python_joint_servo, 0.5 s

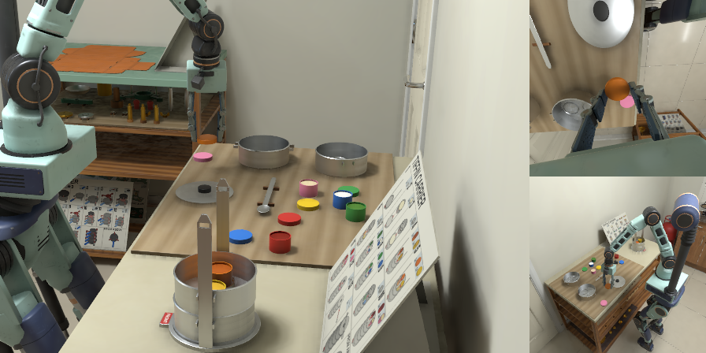R joints -35 22 9 117 6 38 115, 331 324 967, -3 14 -99, -97 -24 0, 50. Torso joints 387. Base. Camera 748 -1457 1552, -14 92 -36, 99 16 2
arm.servo_j([-0.615, 0.381, 0.151, 2.041, 0.111, 0.657, 2.001])
arm.gripper.move(0.050)
torso.move(0.387)
base.move(0.000, 0.000, 0.000)

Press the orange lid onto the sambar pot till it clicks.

arm.servo_j([-0.315, 0.213, 0.083, 2.253, 0.191, 0.666, 1.627])
arm.gripper.move(0.040)
